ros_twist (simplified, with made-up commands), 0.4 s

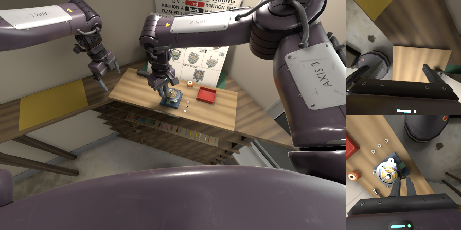R 533 4 98, 0 0 -100, -59 80 0, 15. L 625 248 114, 0 0 -100, 92 -39 0, 110. Base. Camera 124 -5 589, 50 -5 -86, -9 -100 0

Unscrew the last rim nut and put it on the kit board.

right_twist: {linear: {x: 0.003, y: 0.001, z: -0.041}, angular: {x: 0.00, y: 0.00, z: -0.04}}
right_gripper: {position: 0.015}
left_twist: {linear: {x: 0.000, y: 0.000, z: 0.000}, angular: {x: 0.00, y: 0.00, z: 0.00}}
left_gripper: {position: 0.110}
cmd_vel: {linear: {x: 0.000, y: 0.000}, angular: {z: 0.000}}
